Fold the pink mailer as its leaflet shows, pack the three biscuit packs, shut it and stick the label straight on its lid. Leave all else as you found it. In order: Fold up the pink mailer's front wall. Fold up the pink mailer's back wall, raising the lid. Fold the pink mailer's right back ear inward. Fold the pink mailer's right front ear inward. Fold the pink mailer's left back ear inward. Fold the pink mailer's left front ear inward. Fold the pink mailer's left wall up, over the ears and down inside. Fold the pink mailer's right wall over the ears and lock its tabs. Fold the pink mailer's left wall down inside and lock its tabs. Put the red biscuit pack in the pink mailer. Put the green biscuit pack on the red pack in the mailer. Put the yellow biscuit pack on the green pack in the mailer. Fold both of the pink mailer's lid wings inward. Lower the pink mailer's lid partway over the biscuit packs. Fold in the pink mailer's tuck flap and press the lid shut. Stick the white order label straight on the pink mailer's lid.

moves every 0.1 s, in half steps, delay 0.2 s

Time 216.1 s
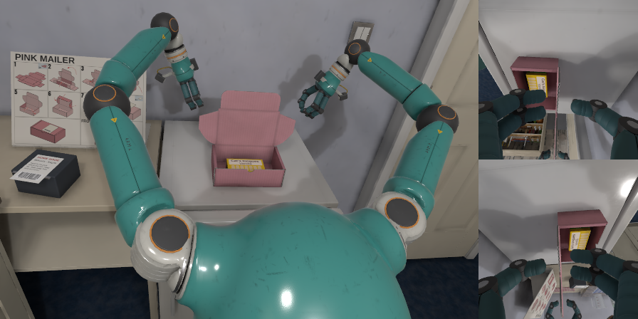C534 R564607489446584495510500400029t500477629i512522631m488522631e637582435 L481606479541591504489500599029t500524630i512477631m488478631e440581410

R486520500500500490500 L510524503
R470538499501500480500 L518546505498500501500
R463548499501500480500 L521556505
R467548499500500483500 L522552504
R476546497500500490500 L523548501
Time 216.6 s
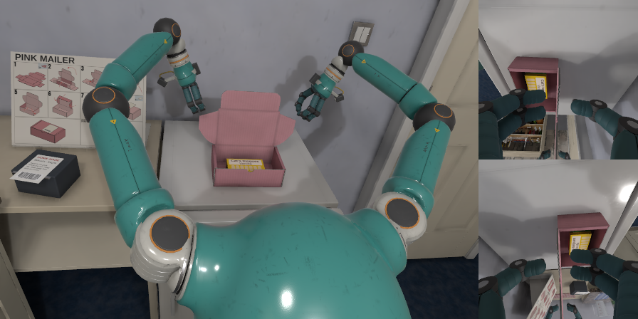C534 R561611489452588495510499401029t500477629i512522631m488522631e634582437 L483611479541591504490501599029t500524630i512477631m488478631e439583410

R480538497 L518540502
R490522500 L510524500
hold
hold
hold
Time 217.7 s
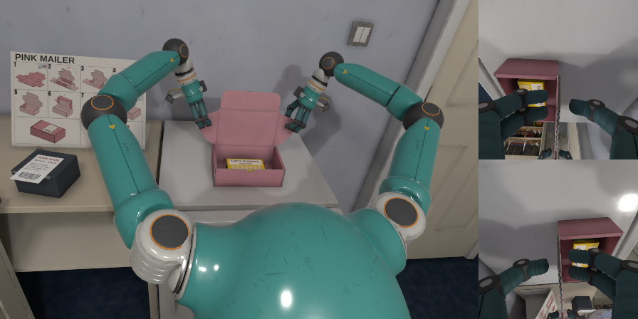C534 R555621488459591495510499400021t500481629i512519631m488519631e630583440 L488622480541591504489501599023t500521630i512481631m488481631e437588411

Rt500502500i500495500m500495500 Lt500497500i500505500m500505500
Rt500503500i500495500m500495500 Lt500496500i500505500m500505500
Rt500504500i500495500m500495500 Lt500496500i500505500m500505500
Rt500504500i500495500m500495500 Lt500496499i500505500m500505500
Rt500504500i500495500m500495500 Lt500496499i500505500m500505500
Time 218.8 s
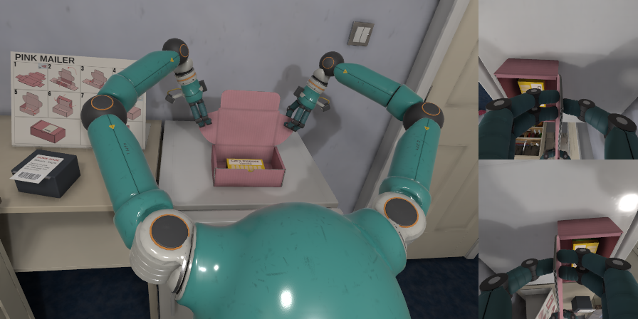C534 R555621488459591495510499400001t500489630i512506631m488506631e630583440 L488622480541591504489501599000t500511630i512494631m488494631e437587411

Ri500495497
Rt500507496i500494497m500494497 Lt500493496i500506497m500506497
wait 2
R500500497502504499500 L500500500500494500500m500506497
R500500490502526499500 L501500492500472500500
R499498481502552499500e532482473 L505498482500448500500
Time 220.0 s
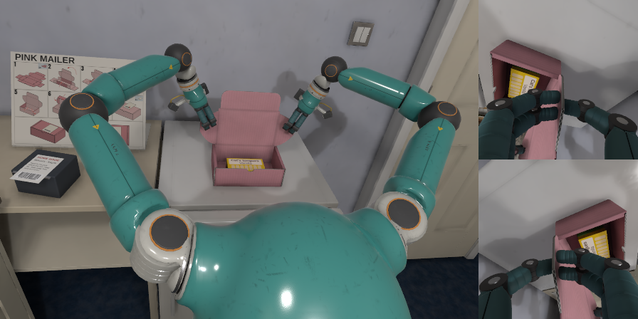C534 R554621484462591514467500406000t500490629i512505630m488506630e637579434 L489622476535591521448500586000t500510629i512496630m488494631e429583403

R483500483500566500500e481486504 L518498487499434498500e515462490
R482498485500566500500e471486511 L519500489500434500500
R482500488500566500500e462490519 L521500492500434500500
R481500491500566500500 L523500494500434500500
R481500494500562500500 L521500495500438500500
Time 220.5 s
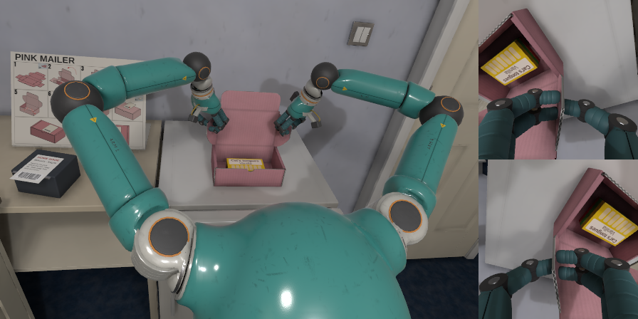C534 R551621480476591533419500442000t500490629i512505630m488506630e634575433 L493622472517591538409500540000t500510629i512495630m488494631e431575398

R488500496500540500500 L512500496500460500500
L504500499
hold
Ri500496498m500493496
Lt500495497i500504498m500506497
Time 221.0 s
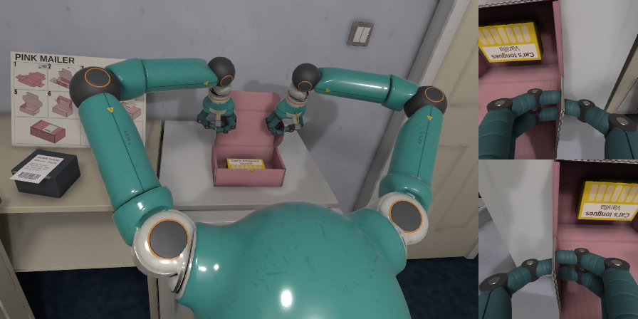C534 R548621479492591540402500479000t500490629i512505630m488506631e625572436 L496622472500591541400500500000t500510629i512495630m488494631e439569401

Lt500498499i500501499m500502499
Lt500501500i500499500m500499500
Lt500502500i500498500m500498500
Lt500503500i500496500m500496500
Lt500504500i500495500m500495500
Lt500512501i500486500m500487500
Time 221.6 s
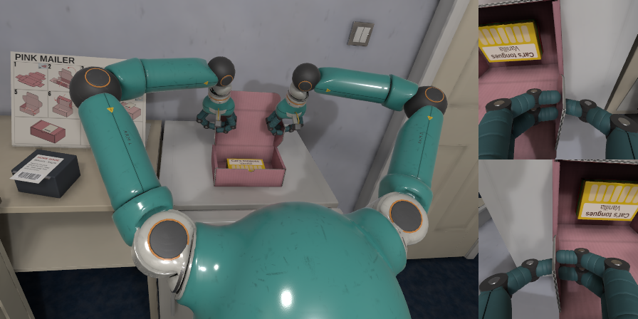C534 R548621479491591540402500479000t500490629i512505630m488506631e625572436 L496622472500591541400500500002t500513630i512494630m488493631e439569401

Lt500521499i500479500m500485499
Lt500522499m500484500
Lt500517498i500488500m500488500
Lt500511499
Lt500503501
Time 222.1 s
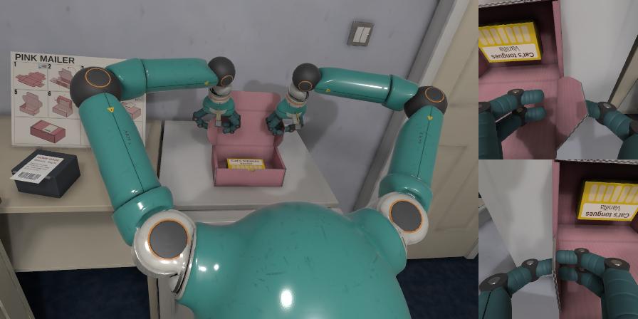C534 R548621479491591540402500479000t500490629i512505630m488506631e625572436 L497622472500591541400500500044t500536629i512474630m488475631e439569401

Lt500494502
R502498499500494500500 Lt500491501
R503498500500488500500 L498498497502502499500t500491500
R506500501500486500500 L488494486518522497500t500494499
R506500501500486500500 L476492473534544496500t500496499
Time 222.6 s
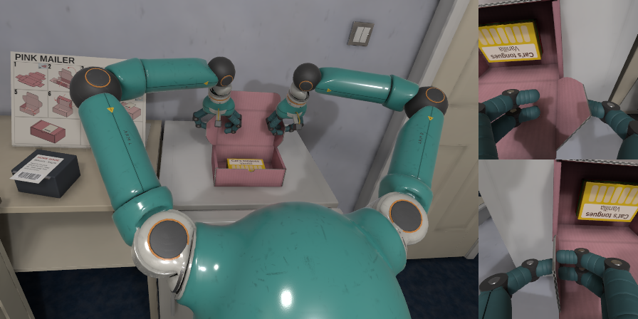C534 R548621479490591540403500476000t500490629i512505630m488506631e625572436 L496622472500591541400500500049t500536630i512470630m488470631e439569401

R503500500500484500500 L466492465540554491500
R503500500500486500500 L465492468540556487500
R504500502500492500500 L462498480535556483500
L455502492529554482500
L455502505523550484500
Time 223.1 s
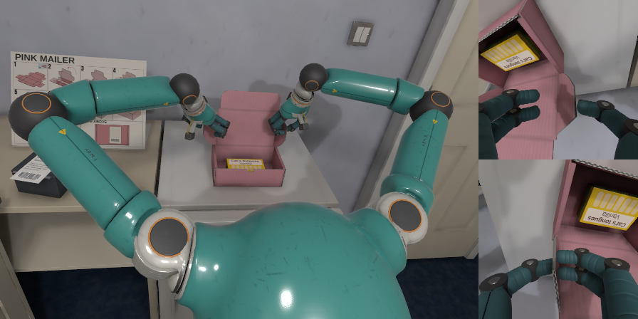C534 R549621479485591538407500463000t500490629i512505630m488506631e629574435 L490620465528574561409501541044t500531629i512470630m488470631e419577385

R500500500 L460502516520546486500
L463504524517544486500e480552492
L467508533514548485500e490562524
L472510544512552486500e502574555
L482508551511552485500e518576581
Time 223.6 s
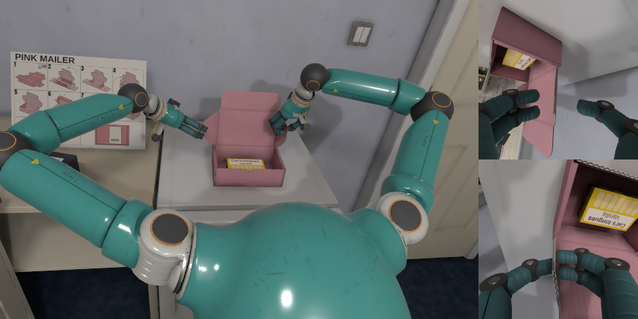C534 R549621479484591538407500463000t500490629i512505630m488506631e630574435 L480620468564556553436501577044t500531629i512470630m488470631e407592372

L495508552507550483500
L508506553507550483500
L535508544507546478500
L570508527505542472500
L591508504505530472500
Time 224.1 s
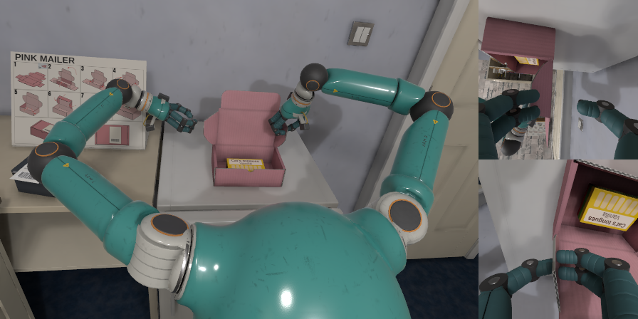C534 R549621479485591538407500463000t500490629i512505630m488506631e630574435 L479621480589540519478501598044t500531629i512470630m488470631e414609394

L596504487503518476500
L569502483501508484500
L531500493
hold
hold
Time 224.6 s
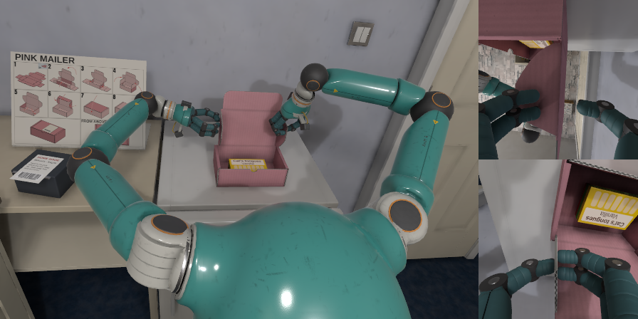C534 R550621479485591538407500463000t500489629i512505630m488504630e630574435 L499622480598521501499500600043t500531629i512470630m488471630e425620408

L512500499500502500500t500497500i500502500m500500501
L522500497t500494500i500505500m500504501
L527500496500504500500
L525500497498504501500t500496500i500505500m500499501
L523500501498504501500i500505500
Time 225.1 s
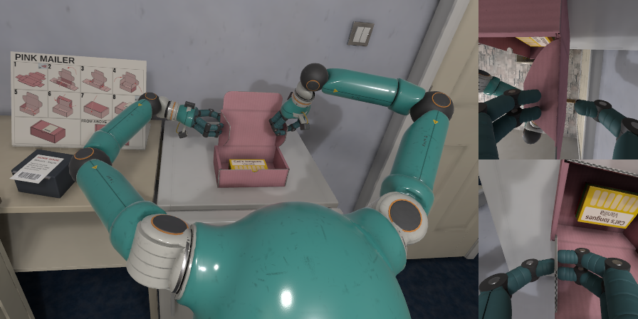C534 R550621479485591538407500464000t500489629i512505630m488504630e630574435 L502622479598520499501500600037t500527629i512473630m488473630e426621408

L521500505t500498500i500505500
L515502507501502502500t500498500i500500501
L512500506t500502500i500500501m500501500
L509500506t500499499i500502499m500503499
L506500505
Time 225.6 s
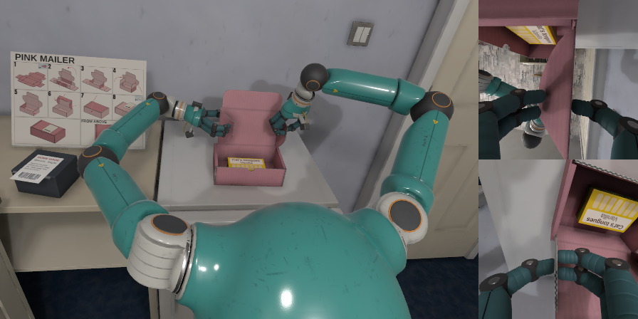C534 R549621479485591538407500463000t500489629i512505630m488504630e630574435 L507622480598521496505500600032t500524629i512477631m488471631e430621411

Li500503499m500503499
L501500502
Lt500498500i500503500m500502500
Lt500497499i500504499m500502500
Li500504499m500502500
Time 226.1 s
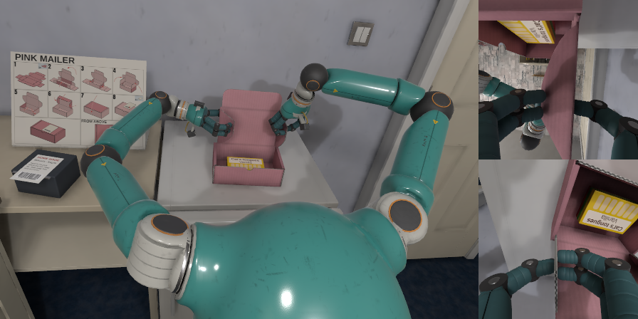C534 R549621479485591538407500463000t500490629i512505630m488504630e630574435 L508622481598521496504500600030t500524629i512478630m488475629e431621412

Lt500496499i500505498m500503499
Lt500496499i500505498
Lt500496499i500506498m500503499
L500504500t500495499m500503500
L500508500t500495499i500505499m500503500
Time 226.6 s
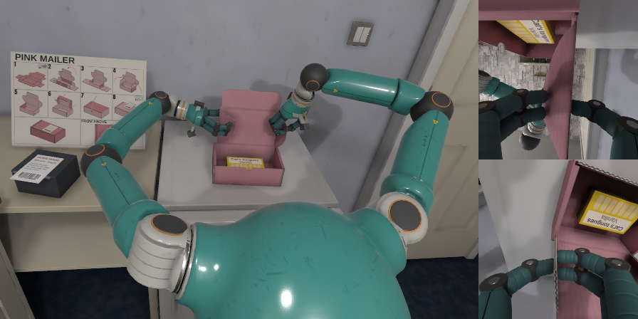C534 R549621479485591538407500463000t500490629i512505630m488505630e630574435 L508622481598521496504500600024t500521628i512481630m488478629e431621412

Lt500495499i500505499m500503500
Lt500494498i500506498m500504499
Lt500494498i500506498m500504499
L502502499t500494498i500507498m500504499
Lt500494498i500507498m500504499
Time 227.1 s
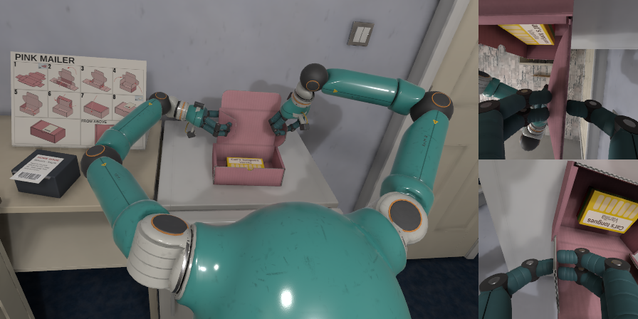C534 R549621479485591538407500463000t500490629i512505630m488505630e630574435 L508623481598521496504500600015t500517627i512485629m488483628e431621412

Lt500494498i500507498m500504499
Lt500493498i500507498m500504499
Lt500493498i500507497m500505499
Lt500493498i500508497m500505499
Lt500492497i500509496m500505499
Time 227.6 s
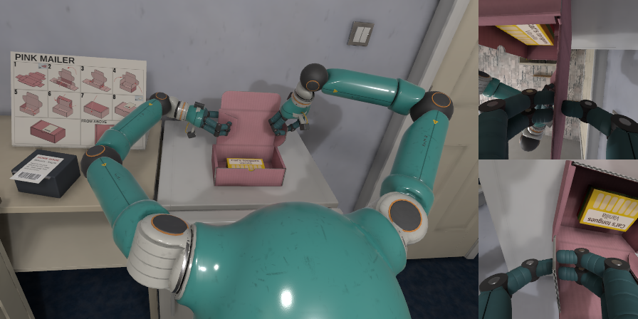C534 R549621479485591538407500463000t500490629i512505630m488505630e630574435 L508623481598521496504500600005t500511626i512490629m488488627e431621412

Rt500504498i500497498m500496497 Lt500491496i500510495m500506498
Rt500501500i500499500m500499500 L502504499t500490495i500511495m500507497
Rt500499500i500501500m500501500 Lt500489495
Rt500497500i500503500m500503500 L502504499500500500500i500512494m500508496
Rt500496500i500504500m500504500
Rt500493500i500510500m500509500
Rt500485500i500515500m500515500
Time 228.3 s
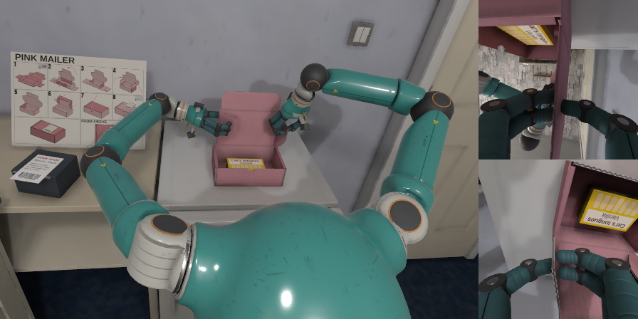C534 R549621479485591538407500463002t500487630i512506630m488507631e630574435 L508623480598521496504500600003t500511628i512490630m488489628e431621412

Rt500476501i500520500m500517500
Rt500477500i500516500m500516500
Rt500488501i500511500m500511500
Rt500503499 Lm500509494
Rt500508499
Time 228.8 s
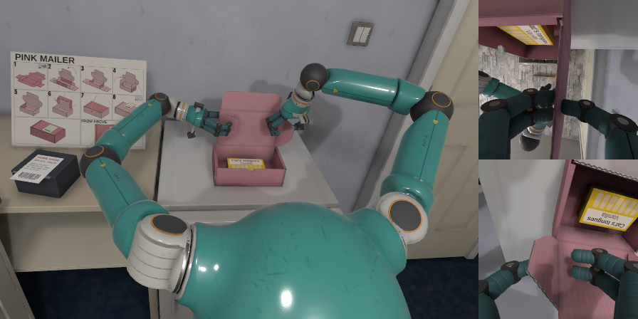C534 R549621479485591538407500463045t500463631i512526631m488525631e630574435 L508623480598521496504500600003t500510628i512490631m488489629e431621412

R500500500504490502500
R499500498510472508500
R499500496516460513500t500502500
R499502496520456515500
R498502497520456515500
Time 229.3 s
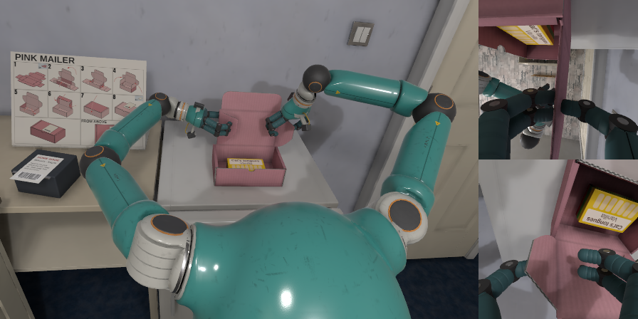C534 R549621479479589540411499455047t500467630i512531631m488531631e633576434 L508623480598521496504500600003t500510628i512490631m488489629e431621412

R498502497518454515500t500501499
R498502494516454516500
R499502488514454520500e544524469 Lt500490495m500510493
R497500482512454521500t500501500
R496500481512454521500
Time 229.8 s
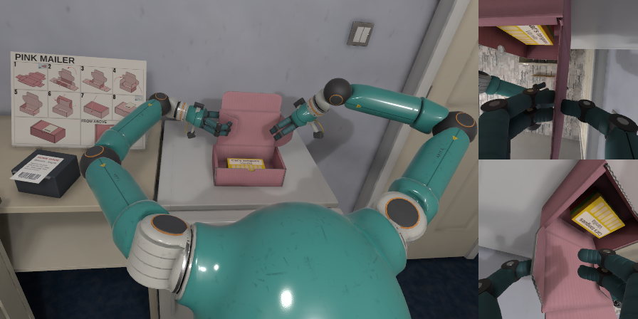C534 R548621477450577540437499422046t500468629i512531631m488531631e646584428 L508623480598521496504500600003t500510628i512490631m488489629e431621412

R493502483509454516500
R485500486504450509500
R481500487501458504500
R484500492500476503500
hold
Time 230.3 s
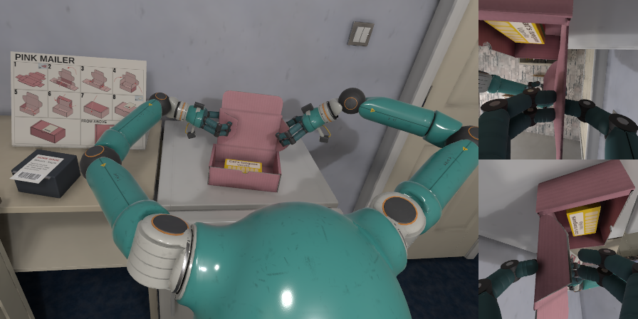C534 R546621473426565519475500403047t500467629i512531631m488531631e653590424 L508623480598521496504500600003t500511629i512491630m488490628e431621412

Rt500500502 Li500511495
hold
R498502497499504496500t500500502i500495500m500495500
R508502494496514491500
R515500494491526484500i500495500m500495500
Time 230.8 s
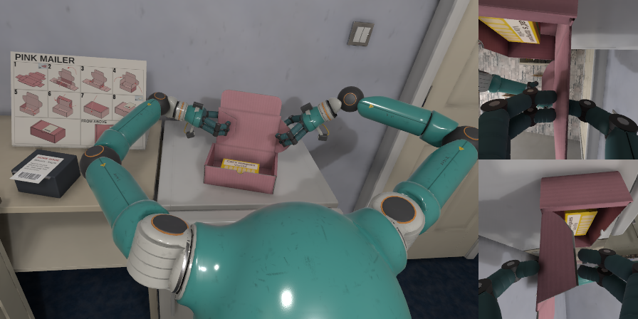C534 R545621472424564512484500401045t500469628i512531631m488531631e653590425 L507623480598521496504500600004t500511629i512491630m488490627e431621412

R514502495487536478500i500495500m500495500
R510500498486542476500i500495500m500495500
R509500499487544475500i500495500m500495500
R510498498488546476500i500495500m500495500e469468515
R509498499488546476500i500495500m500495500e463464516
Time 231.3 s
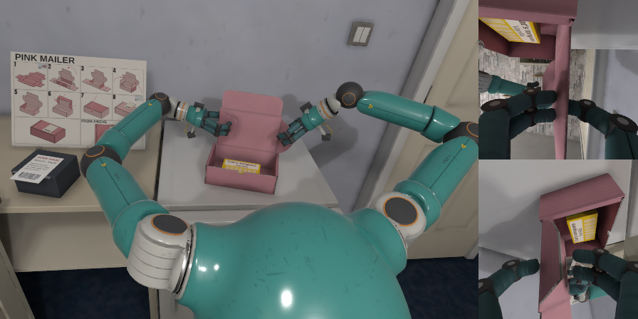C534 R548621470438575523459495409038t500469630i512524631m488524631e651587425 L508623480598521496505500600004t500512630i512491630m488490627e431621412

R509500499486546476500i500495500m500495500e456464521
R509500499486546476500t500497501i500495500m500495500e450464523
R507500500489538481500i500495500m500495500
Ri500495500m500495500
Ri500495500m500495500
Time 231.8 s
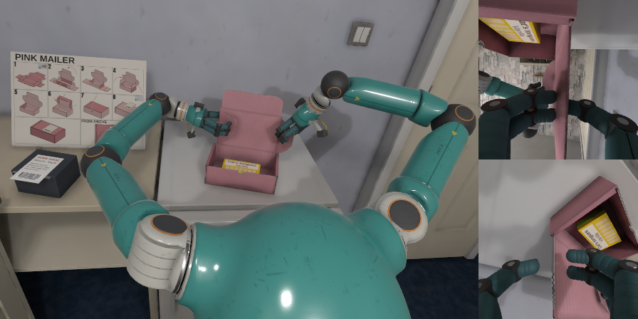C534 R552621470469589533425498434031t500468630i512517631m488517631e641578430 L508623480598521496505500600004t500512630i512491630m488490627e431621412

Ri500495500m500495500
R500500500500500500500t500500501i500495500m500495500 Lt500488493i500510496m500509494
Ri500495500m500495500
Rt500499501i500495500m500495500
Rt500501499i500499499m500499499
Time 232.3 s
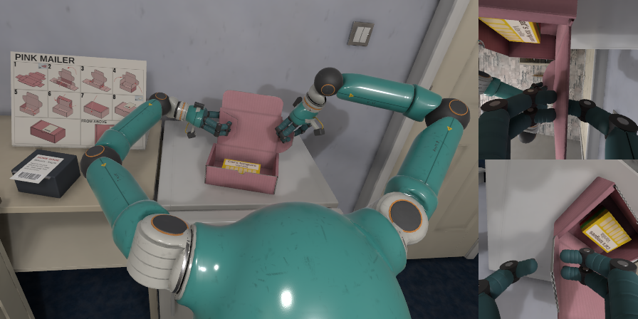C534 R552621470476591533419500441027t500466631i512509631m488509631e638576431 L508623480598521496505500600004t500511630i512491630m488490627e431621412

Rt500505497i500498498m500498498
Rt500504498i500498500m500498500
hold
hold
hold
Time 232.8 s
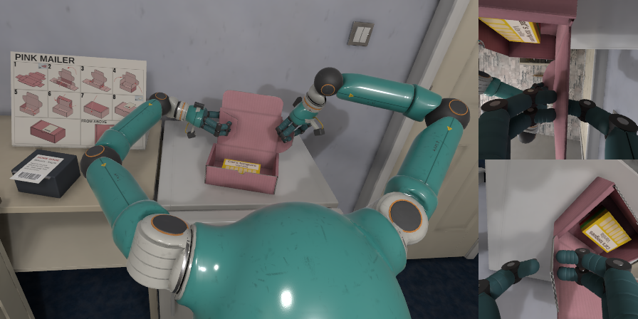C534 R552621470476591533420500441019t500469630i512505630m488505630e638576431 L508623480598521496505500600004t500511630i512491630m488490627e431621412

hold
hold
Rt500497503i500498499m500498499
Rt500501502i500496498m500496498
Rt500500499i500501500m500501500
Ri500502501m500501501
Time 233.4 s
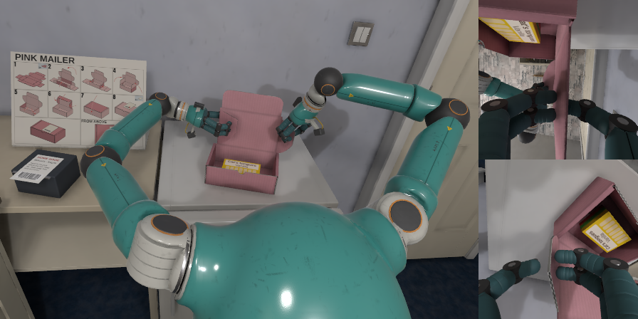C534 R552621470476591533420500441018t500469630i512504630m488504631e638576431 L508623480598521496505500600004t500511630i512491630m488490627e431621412

Ri500502501
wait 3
Rt500497503i500499500m500499499
Rt500500503i500497499m500497498
Rt500504501i500495497m500495496
Rt500507499i500495497m500495497
Rt500505498m500495498
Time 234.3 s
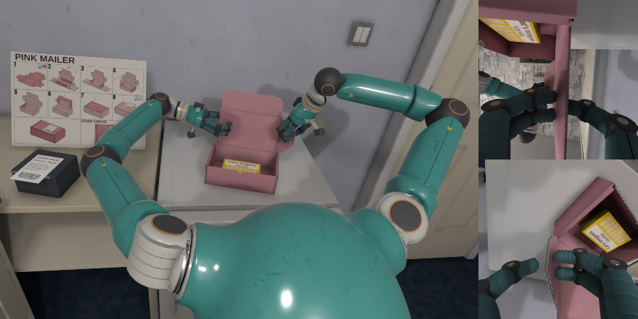C534 R552621470476591533420500441017t500468632i512502630m488502630e638576431 L508623480598521496505500600004t500511630i512491630m488490627e431621412

hold
hold
R501500502i500499500
Rt500500499
hold
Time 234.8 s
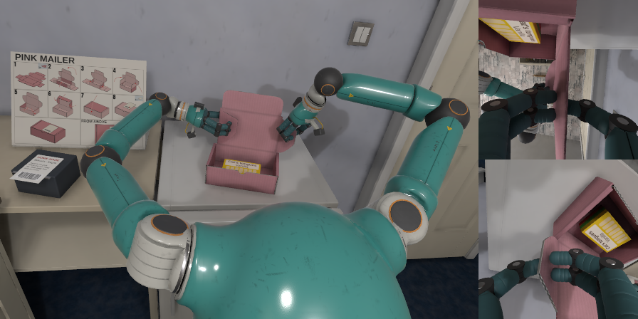C534 R552621470476591533420500441007t500474630i512498627m488498628e638576431 L508623480598521496505500600003t500511630i512491631m488490627e431621412

hold
R493502497500506500500t500496501i500502501m500501501
R483502493500512500500t500495501m500502501
R478500496500522500500i500504501m500504501
R481500508500530500500t500499500i500502501m500503500
R485500518500534500500t500502500i500499500m500499500
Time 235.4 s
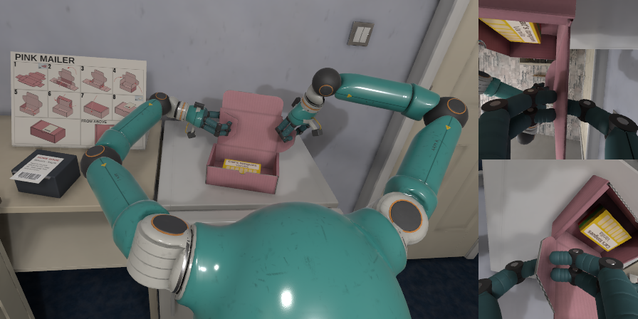C534 R550621469477591534417500444010t500471630i512499628m488498628e636575432 L508623480598521496505500600003t500511630i512491631m488490627e431621412

R488500521500536500500i500499499m500499499
R489500522500538500500t500503499i500497499m500497499e462496519 Lt500488492i500509497
R487500524500536500500t500503499m500497499e461500520
R490500517500526500500t500503499i500498499m500497499
R496500508t500500501i500501500m500499500
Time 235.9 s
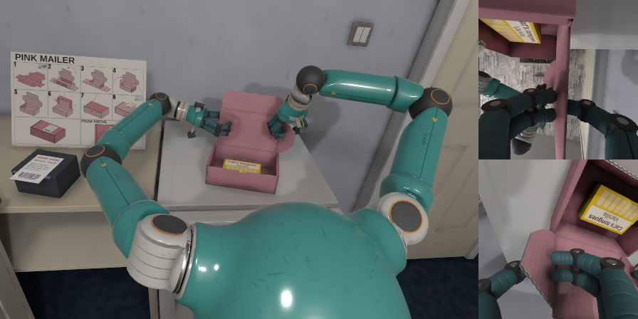C534 R547621473489591539404500473011t500472630i512499628m488499628e626572436 L508623480598521496505500600003t500511630i512491631m488490627e431621412

Rt500498501i500502501m500501501
hold
Rt500498500m500502501
Ri500501501
R500500500500502500500t500501500m500501500
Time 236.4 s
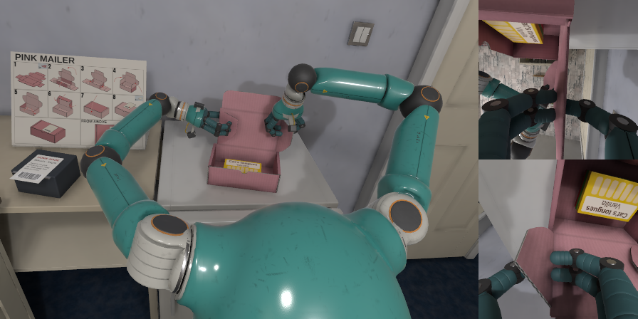C534 R546621475493591540401500484011t500471631i512499628m488498628e623572437 L508623480598521496504500600003t500511630i512491631m488491627e431621412

Rt500502499i500499500m500499499
Rt500503499m500498499
Rt500503499i500498499
Rt500504499i500498499m500498499
Rt500502499i500499499
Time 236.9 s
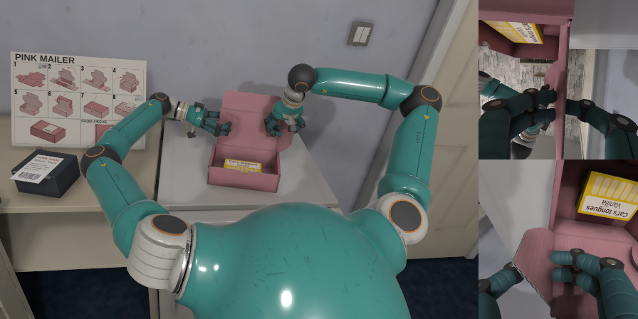C534 R546621475494591540401500485011t500471630i512499629m488499628e622572437 L508623480598521496504500600003t500511630i512491631m488491627e431621412

R502500499500496500500t500501500m500499500
R511500488500482500500t500499500i500501500
R521500478500466500500t500499501m500501500
R524502486500458500500t500498503i500503501m500503500
R523502498500456500500t500497506i500504500m500505500
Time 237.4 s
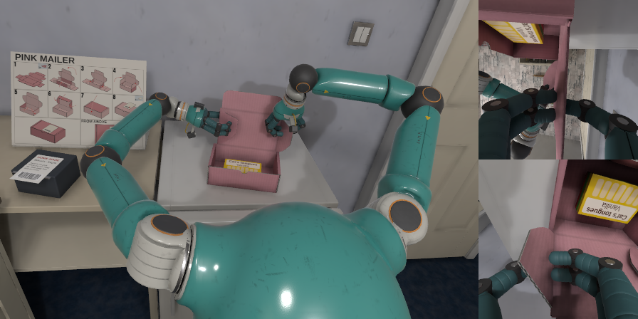C534 R546621474491591540402500479009t500472630i512498628m488498628e625573437 L508623480598521496505500600003t500511630i512491631m488491627e431621412

R521502502499454498500t500496504i500512501m500512501
R520500503499456498500t500496500i500515501m500518501
R512500504500474500500t500498497i500519502m500518502
Rt500501494i500514502m500513501
R500500500500498500500t500503496m500507501
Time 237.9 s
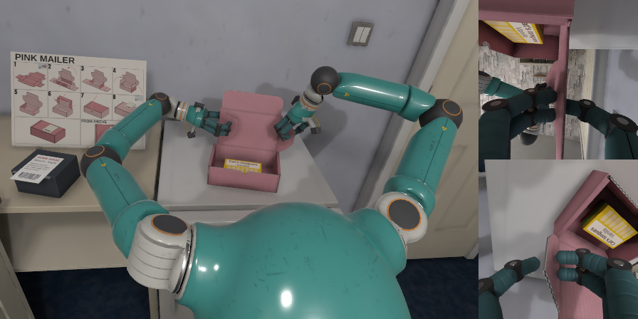C534 R552621473477591533418501442024t500468635i512508629m488509629e637578433 L508623480598521496504500600003t500511630i512491631m488491627e431621412

Rt500504498
Rt500505499
Rt500506500
Rt500505500
hold
